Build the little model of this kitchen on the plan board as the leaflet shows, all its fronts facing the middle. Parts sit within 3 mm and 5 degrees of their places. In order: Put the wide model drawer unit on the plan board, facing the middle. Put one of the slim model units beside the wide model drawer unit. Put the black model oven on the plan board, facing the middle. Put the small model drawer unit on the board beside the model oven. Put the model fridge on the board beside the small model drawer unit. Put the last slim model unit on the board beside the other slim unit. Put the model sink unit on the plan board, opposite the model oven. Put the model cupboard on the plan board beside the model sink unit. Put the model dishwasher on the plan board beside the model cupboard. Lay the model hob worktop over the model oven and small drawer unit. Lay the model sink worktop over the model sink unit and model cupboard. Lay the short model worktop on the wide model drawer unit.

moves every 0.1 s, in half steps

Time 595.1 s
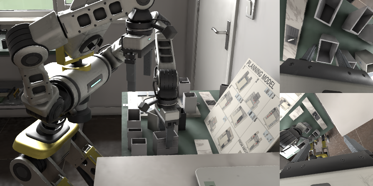C523 R501584460500600500467500406110e435555446 L522651499500600500474500597064e516569565

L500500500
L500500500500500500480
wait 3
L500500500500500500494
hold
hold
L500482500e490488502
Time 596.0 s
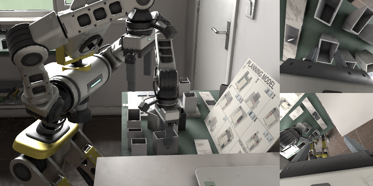C523 R501584460500600500467500406110e435555446 L522651499500600500474500597048e516569565

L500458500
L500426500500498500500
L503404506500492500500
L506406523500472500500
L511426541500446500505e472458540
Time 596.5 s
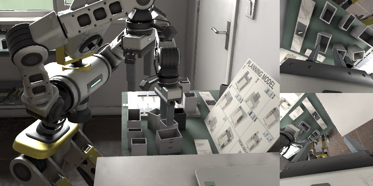C523 R501584460500600500467500406110e435555446 L523632501500600500465500594042e511562571

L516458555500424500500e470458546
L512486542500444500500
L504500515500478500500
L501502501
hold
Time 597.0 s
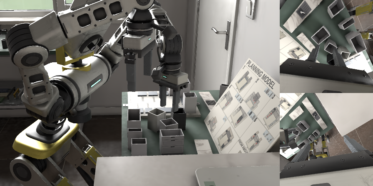C523 R501584460500600500467500406110e435555446 L525626509500600499432501574044e507556577

L500500500500500500500
hold
hold
L503522497500508500500
L510544493500522500500
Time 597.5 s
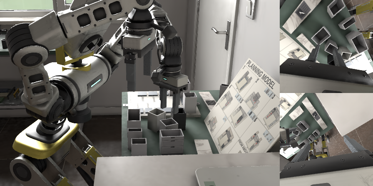C523 R501584460500600500467500406110e435555446 L525629508500600499436501577044e508557577

L524554484500552500500
L534548474500578500516e543548475
L534532474500576500500e535544475
L525514480500562500500e524532481
L515516490500536500500
